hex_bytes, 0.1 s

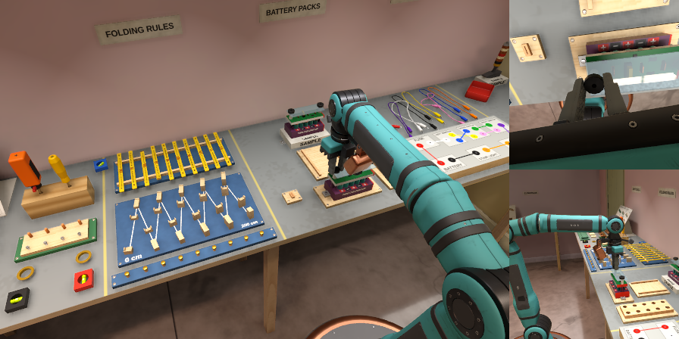R 240 685 760, 1 100 0, 90 -1 44, 25. Camera 809, -1 67 74, 100 2 0

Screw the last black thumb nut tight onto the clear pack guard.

805805801802802588A2F
